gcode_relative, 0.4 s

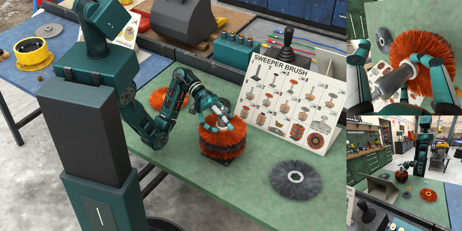R 280 -297 162, -21 -59 -78, 55 59 -59, 113, tips 0 -88 152, 20 12 152, -72 42 153. Base. Camera -794 -607 1217, 68 32 -66, 36 -93 -7

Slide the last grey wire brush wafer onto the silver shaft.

G91 G1 X2.2 Y19.1 Z13.4 A0.0 B0.0 C0.0 S105.0
M100 (thumb) 0.0 22.4 0.4
M100 (index) 16.0 8.9 0.1
M100 (middle) 10.6 -6.9 0.1
